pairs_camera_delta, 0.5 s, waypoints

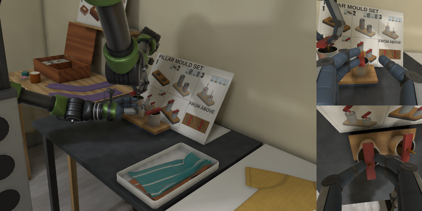R -89 -67 1309, -1 94 35, 70 26 -67, 13, tips 0 -14 143, 12 16 145, -12 16 146. L -79 -3 1176, 80 -18 57, 60 31 -74, 35, tips 0 27 145, 12 -25 147, -12 -25 147. Base. Camera 1394, 5 -92 -39

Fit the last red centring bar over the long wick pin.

R: position x=-1 y=+14 z=+6 rotation rx=+0.1 ry=+0.0 rz=+0.0 grip=-13 thumb thumb_x=+0 thumb_y=+13 thumb_z=-5 index index_x=+0 index_y=-12 index_z=-5 middle middle_x=+0 middle_y=-13 middle_z=-5 | L: position x=+0 y=+0 z=+0 rotation rx=+0.1 ry=+0.0 rz=+0.0 grip=+1 thumb thumb_x=+0 thumb_y=+0 thumb_z=+0 index index_x=+0 index_y=-1 index_z=+0 middle middle_x=+0 middle_y=+0 middle_z=+0
